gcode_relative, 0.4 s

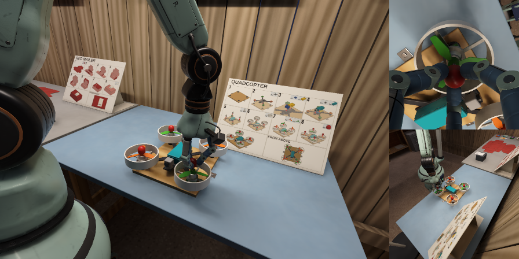R 231 -207 108, 0 0 -100, -44 90 0, 18, tips 0 -15 146, 14 8 146, -16 9 147. Base. Camera -148 -355 406, 83 33 -45, 40 -91 7

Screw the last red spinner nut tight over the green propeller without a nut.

G91 G1 X-0.3 Y-1.9 Z-4.9 A0.0 B0.0 C0.0 S2.7
